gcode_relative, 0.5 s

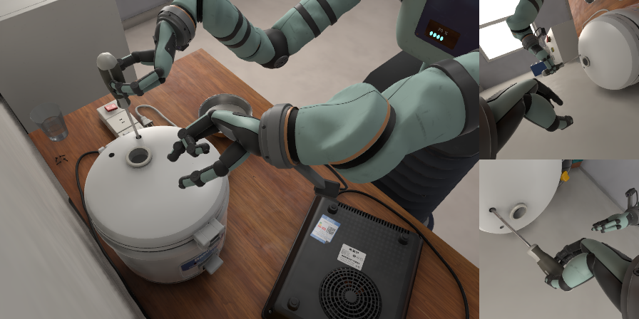R 693 -273 394, 94 -32 -13, 31 95 -8, 23, tips 14 20 104, 19 57 105, 5 56 105. L 723 -47 428, 85 -25 -47, 28 96 0, 15, tips 13 -20 104, 13 -59 105, 5 -37 62. Camera 834 184 778, -39 -45 -80, -76 65 1

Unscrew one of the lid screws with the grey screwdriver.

T1 G91 G1 X14.9 Y2.1 Z-1.3 A-3.8 B0.0 C-49.9 S8.5
T2 G91 G1 X0.5 Y0.3 Z-0.3 A0.0 B0.0 C0.0 S15.1
